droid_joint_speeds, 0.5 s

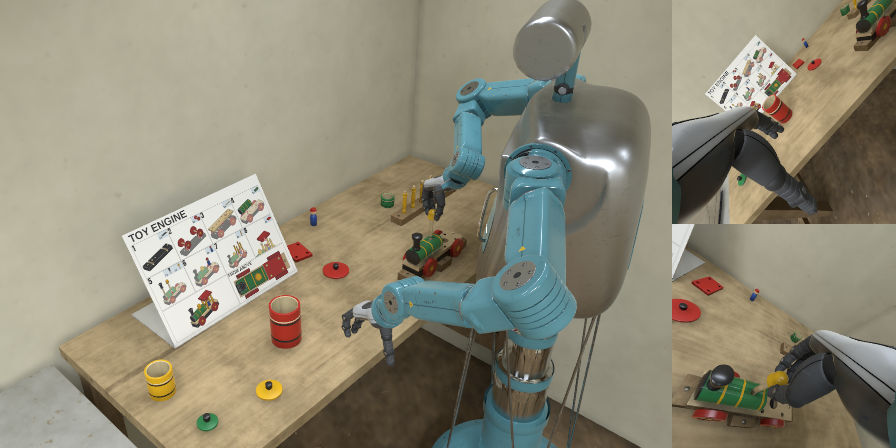R joints 72 36 -110 135 34 -111 143, 319 -182 175, 0 0 -100, 76 -65 0, 16, tips 15 30 125, 21 64 125, 3 60 125. L joints 90 105 -126 129 58 -24 9, 285 375 175, 1 0 -100, -89 45 -1, 96, tips 15 12 123, 21 -106 124, 4 -106 125. Torso joints 449. Base. Camera -63 1315 1092, 35 -77 -53, -91 -41 -1

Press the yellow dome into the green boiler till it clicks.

[-0.04, -0.02, -0.01, -0.08, -0.01, 0.06, -0.03, 0.98, 0.000, 0.000, 0.000, 0.000, 0.000, 0.000, 0.000, 0.000, 0.000, 0.00, 0.00, 0.00, 0.00, 0.00, 0.00, 0.00, 0.00, 0.000, 0.000, 0.000, 0.000, 0.000, 0.000, 0.000, 0.000, 0.000, 0.000, 0.000, 0.000, 0.000]
